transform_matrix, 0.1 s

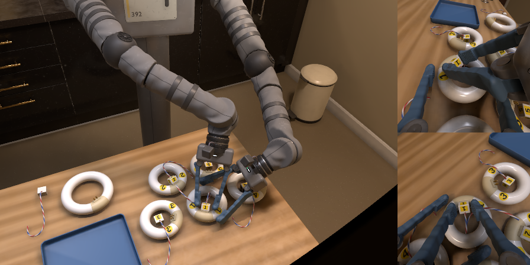R 717 62 45, 57 -27 -77, -42 -91 1, 33. L 699 82 28, 10 -84 -54, -99 -13 1, 124. Camera 1220 -113 835, -69 19 -70, 23 97 4
right matrix: 0.706 -0.417 0.572 0.717 -0.317 -0.909 -0.271 0.062 0.633 0.010 -0.774 0.045; gripper: 0.033
left matrix: 0.075 -0.992 0.105 0.699 -0.535 -0.129 -0.835 0.082 0.842 0.007 -0.540 0.028; gripper: 0.124

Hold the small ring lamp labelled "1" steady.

right matrix: 0.706 -0.417 0.572 0.716 -0.318 -0.909 -0.271 0.062 0.633 0.009 -0.774 0.047
left matrix: 0.077 -0.991 0.106 0.699 -0.536 -0.130 -0.834 0.084 0.841 0.007 -0.541 0.029
